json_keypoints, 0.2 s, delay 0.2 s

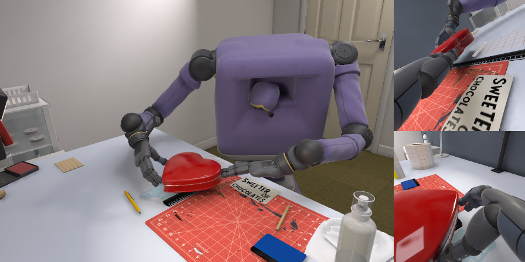R 466 -369 815, 8 66 -75, 99 -12 0, 83, tips 17 -12 103, 26 93 106, 7 93 106. L 462 -106 768, -15 -36 -92, -9 93 -35, 26, tips 51 -88 63, 26 -130 85, 7 -130 85. Camera 1192 -171 1231, -93 -11 -36, -10 99 -5
{"right": {"points": [456.3, -448.1, 904.4, 415.5, -362.6, 814.6, 517.3, -375.0, 815.1], "thumb": [17.0, -11.5, 102.8], "index": [26.3, 92.8, 106.4], "middle": [7.2, 92.8, 106.4]}, "left": {"points": [479.8, -62.3, 878.0, 460.1, -84.5, 759.5, 464.2, -127.4, 775.8], "thumb": [50.8, -88.1, 63.1], "index": [26.3, -129.8, 84.7], "middle": [7.2, -129.8, 84.7]}}

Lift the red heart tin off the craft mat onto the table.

{"right": {"points": [390.9, -515.6, 902.5, 354.1, -430.7, 813.2, 446.0, -441.1, 813.3], "thumb": [19.9, -4.1, 105.0], "index": [26.3, 86.2, 108.3], "middle": [7.2, 91.7, 106.6]}, "left": {"points": [411.8, -138.5, 877.3, 391.5, -159.2, 758.7, 395.4, -201.9, 774.3], "thumb": [50.8, -88.1, 63.2], "index": [26.3, -129.9, 84.3], "middle": [7.2, -129.9, 84.3]}}
